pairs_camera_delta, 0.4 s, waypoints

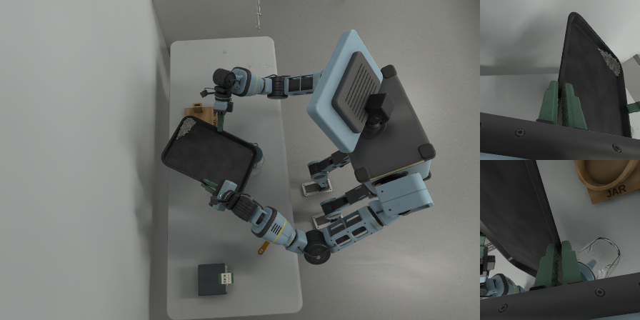R -83 -135 1474, -10 91 40, 13 -39 91, 7. L -132 91 1340, -72 -38 59, 44 -90 -4, 8. Base. Camera 1562, -1 -35 -94

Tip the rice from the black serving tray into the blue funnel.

R: position x=-6 y=-3 z=-9 rotation rx=+1.7 ry=-3.6 rz=+1.8 grip=-7 | L: position x=-7 y=-3 z=-4 rotation rx=+1.7 ry=-3.5 rz=+2.3 grip=-8
